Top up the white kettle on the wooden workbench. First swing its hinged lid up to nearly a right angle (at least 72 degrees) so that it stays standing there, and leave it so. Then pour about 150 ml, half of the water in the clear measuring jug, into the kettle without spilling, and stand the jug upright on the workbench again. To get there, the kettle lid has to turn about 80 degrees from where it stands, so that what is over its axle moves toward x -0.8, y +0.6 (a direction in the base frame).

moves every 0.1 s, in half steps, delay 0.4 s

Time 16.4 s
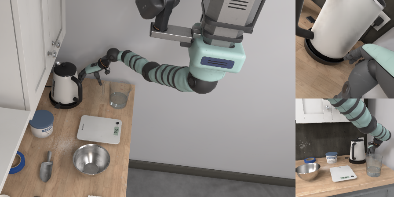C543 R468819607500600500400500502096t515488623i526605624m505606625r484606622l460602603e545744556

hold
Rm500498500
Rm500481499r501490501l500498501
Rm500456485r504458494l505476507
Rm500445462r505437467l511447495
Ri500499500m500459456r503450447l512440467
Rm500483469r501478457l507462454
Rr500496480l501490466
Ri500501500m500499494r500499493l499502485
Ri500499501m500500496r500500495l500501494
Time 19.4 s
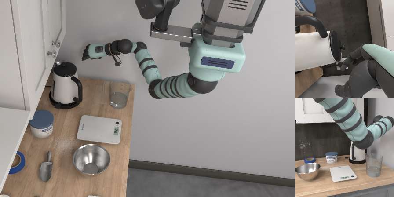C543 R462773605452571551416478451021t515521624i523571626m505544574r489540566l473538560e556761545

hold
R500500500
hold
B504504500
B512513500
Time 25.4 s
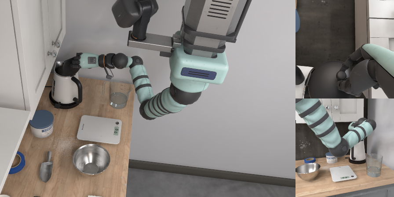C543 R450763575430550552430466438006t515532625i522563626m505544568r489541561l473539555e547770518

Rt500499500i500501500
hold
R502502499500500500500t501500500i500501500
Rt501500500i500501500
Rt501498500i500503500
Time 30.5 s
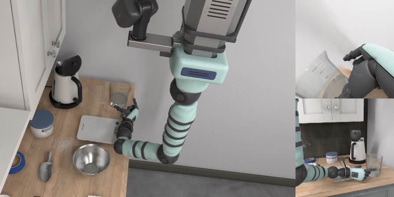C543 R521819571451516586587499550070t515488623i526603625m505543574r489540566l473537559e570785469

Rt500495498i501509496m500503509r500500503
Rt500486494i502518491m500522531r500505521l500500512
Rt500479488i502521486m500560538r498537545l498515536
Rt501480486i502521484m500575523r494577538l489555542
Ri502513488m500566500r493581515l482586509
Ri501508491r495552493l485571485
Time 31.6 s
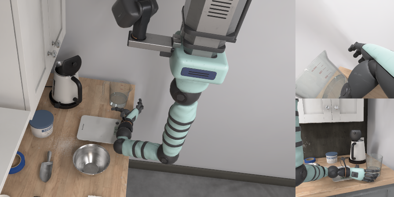C543 R521819571452516586587499549096t515463607i529631607m505629608r482623608l457617591e570785469

R472506541500502500500t499505505i499493506m500495504r500496504l501496504
R469508547t500504505m500495504r500496503l501497503
R471508546t500504504m500501500
R479508540t500507504i500496502m500498501
R482506533t500499500i500498502m500498502
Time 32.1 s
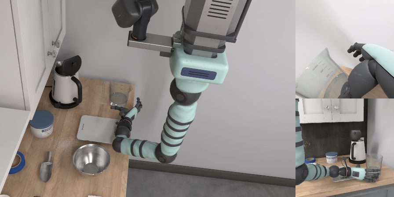C543 R518819574451516586587499549096t515468611i528624612m505625612r482624610l457617591e566785471

R486504524t500502501i500499501m500498501
Rt500509504i500496502m500497501
Rt500499499i500501500m500499501
Rt500501500i500498501m500499501r500497502l501497502
Rt500493496i500501499m500501500r500499501l500499501
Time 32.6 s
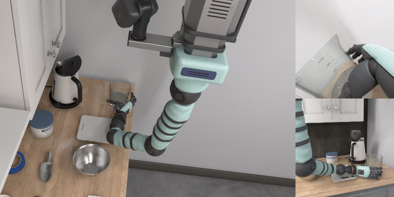C543 R511821586452516586587499549096t515475617i527618616m505621616r482620613l458614594e555784478

Rt500500499i500497502m500497502r500496503l501497502
Rt500503501i500497503m500495504r501495503l501496504
Rt500505502r501494504
Rt500505502i500500499m500495503r501495503l501495503
R498500501i500501499m500494503r501495503l501495503
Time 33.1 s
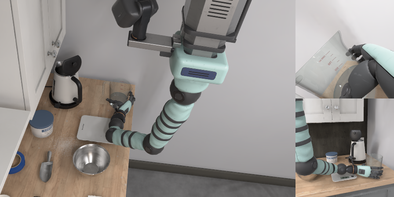C543 R511821587452516586587499549096t515476618i527617617m505619617r483618615l458612596e553784479

Rt500502501m500495503r501494503l501496503
Rt500502501m500495503r501495502l501497503
Rt500504502m500495502r500495501l501496503
Rt500504502m500495501r500496500l501496502
Rt500504502m500499500r501494500l501497502
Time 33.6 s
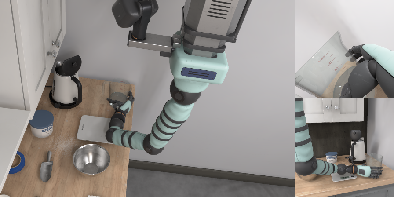C543 R511821587452516586587499549096t515481619i527615618m505612622r483611619l460605600e553784479

Rt500503502m500501500r500500501l501497502
Rt500503502i500498501m500501500r500503500l499503499
Rt500516503i499491504m500495501l499504498
Rt500532503i499484505m500490501r500499501
Rt501538502i499482505m500486501
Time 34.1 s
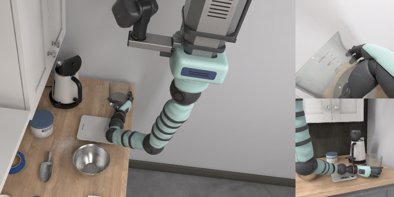C543 R511821587452516586587499549096t515485622i527616618m505606625r484603621l461598605e553784479

Ri499485504m500485502r500496501
Rt502542503i499480507m500478501r500494501l500498501
Ri499480507l501496502
Ri499480506l501496502
Ri499481505m500481500
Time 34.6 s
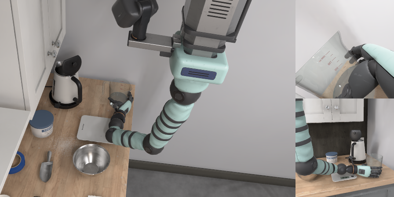C543 R511821587452516586587499549096t515491623i526610620m505608625r484606622l460602603e553784479

hold
R498498501
R498494501
R500486500i499483505r500496501
R500478500
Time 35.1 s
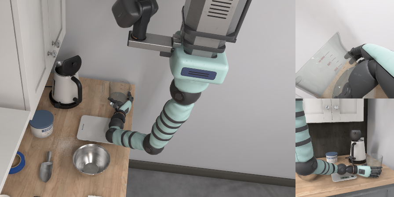C543 R511821587452516586587499549096t515489623i526609622m505606625r484604622l461598605e553784479

R500474500t506545503i499483504r500496501
R498474501
R501478502
R501488502
R500496500t506544503i499484505r499495501
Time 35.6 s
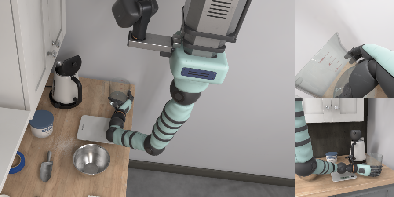C543 R511819587452517586587499549096t512489623i526609622m505606625r484604622l461598605e555784478

hold
Ri499484505r499495501
R498496497i499483505r499496501
R496492489501496502500i499483505m499480501r499496501
R492488477501494502500i499483505m499480501r499496501
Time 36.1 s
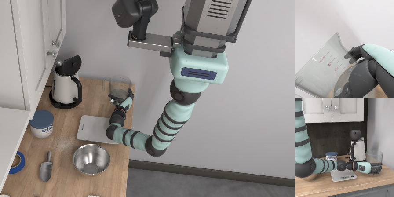C543 R511815587452517586587499549096t514489623i526609622m505606625r484604622l461598605e556784478

R487482464504490503500i500483505m499480501r499495501
R478474453505486504500t504544503i500483505m499480501r499495501
R476470440503484505500i500484505m499480501r499495501
R469466433503480505500i500484505m499480501r499495501
R461466428503478505500i500484505m499480501r499495501
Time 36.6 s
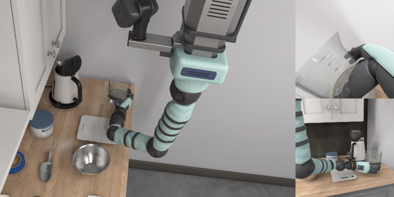C543 R510814584450516585586500551096t515489623i526610622m505606625r484604622l461598605e558785476

R455466429501478506500i500483505m499480501r499495501
R448468433501480506500i500483505m499480501r499495501
R441470437501480506500i500484505m499480501r499495501
R434472441502480508500i500484505m499480501r499495501
R429474448502482508500i500484505m499480501r499495501
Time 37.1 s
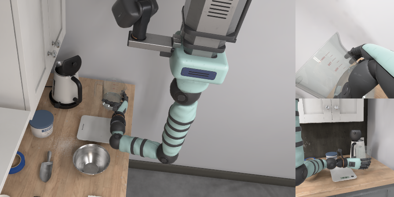C543 R501805567436512576577502564096t515489623i526610622m505606625r484604622l461598605e570785469

R423476454499484507500i500484505m499480501r499495501
R419478458499484507500i500484505m499480501r499495501
R416478465500484509500i500484505m499480501r499495501
R414480470499486510500i500484505m499480501r499495501
R411480477499486510500i500485505m499479501r499495501
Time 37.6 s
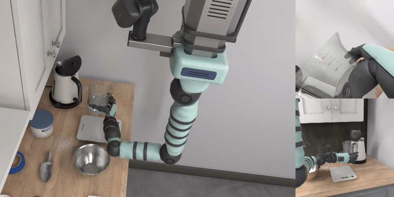C543 R484797549423507563563505577096t515489623i526610622m505606625r484604622l461598605e572785470

R409480485499486510500i500485505m499479501r499495501
R409482494497486511500i500485505m499479501r499495501
R408482499496488514500i500484505m499479501r499495501
R410482507495488516500i500484505m499479501r499495501
R409482514495488519500i501485505m499479501r498494501
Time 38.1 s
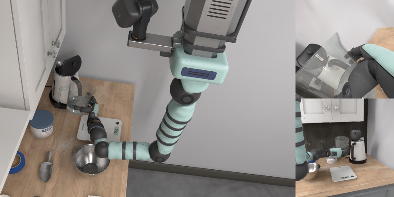C543 R460792540414500552551511585096t515489623i526610622m505606625r484604622l461598605e558785471

R410484523492488523500i501485505m499479501r498494501
R411482530491488526500i501485505m499479501r498494501
R417482540490488526500i501485505m499479501r498494501
R423484550488488527500i501485505m499479501r498494501
R432484559488490527500i501485505m499479501r498494501
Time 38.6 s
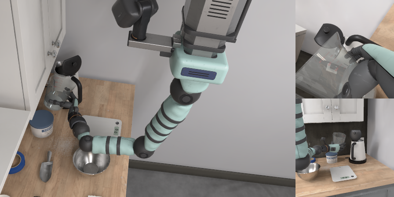C543 R434787540410489541539520590096t515489623i526611622m505606625r484604622l461598605e540782472

R445484565488490527500i501485505m499479501r498493502
R461486573486490528500i501485505m499479501r498493502
R475488574485494527500i501485505m499479501r498493502
R490490563488496523500i501486504m499479501r498494501
R500490548490498519500i501486504m499479501r498494501
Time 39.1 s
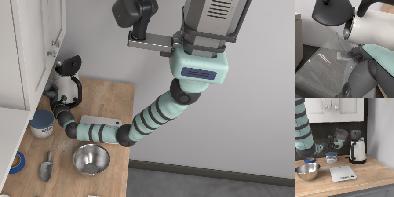C543 R412782552411469533521537590096t515489623i527611621m505606625r484604622l461598605e521773480

R506490527491500517500i501486504m499478501r498494501
R505488509491500517500i501487505m499478501r498493502
R505488504493502516500t503543503i501487505m499477501r498493502
R506488506494502515500i501486505m499477501r498493502
R503488505493500513500i501485505m499478501r498494501
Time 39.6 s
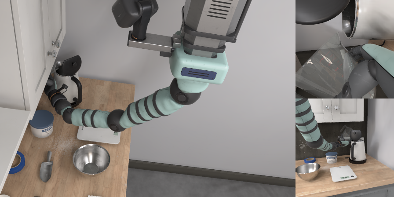C543 R407778569418453533505550586096t516490624i526610621m505607625r484604622l461598605e511764491

R503492505492500511500t502543503i501485505m499478501r498494501
R502492503494500510500i501486505m499478501r498494501
R502492503496500509500i501486505m499477501r498493502
R500494504498500508500i502486505m499477501r498493502
R500494504497500506500i502486505m499477501r498493502
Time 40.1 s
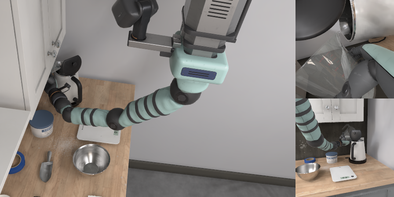C543 R409775571426444537498557582096t516489624i527612621m505607625r484605622l461598605e510764491

R499492503497500506500i502486505m499477501r498494501
R499494503497500506500i502486505m499477501r498494501
R499494503497500506500t503542503i502486505m499477501r498494501
R499496503497500506500i502486505m499477501r498493502
R499496503497498506500i502486505m499477501r498493502
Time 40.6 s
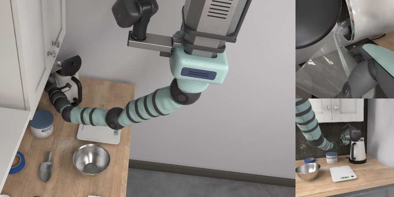C543 R409774572431440539493560580096t515490624i527612621m505607625r484605622l461598605e509763492

R497494504498498505500i502486505m499477501r498493502
R499496503499500503500i502486505m499477501r498494501
R498496501499500503500i502486505m499477501r498494501
R498496501499500503500i502486505m499477501r498494501
Ri502486505m499477501r498493502
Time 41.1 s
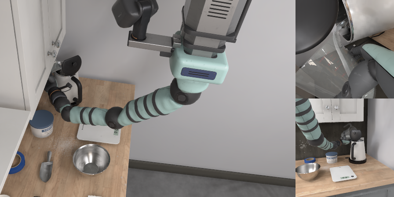C543 R410773572434437541489562578096t515490624i527612621m505607625r484605622l461598605e509763492

Ri502486505m499477501r498493502
Ri502486505m499477501r498493502
Ri502486505m499477501r498494501
Rt502542503i502486505m499477501r498494501
Ri502486505m499477501r498494501
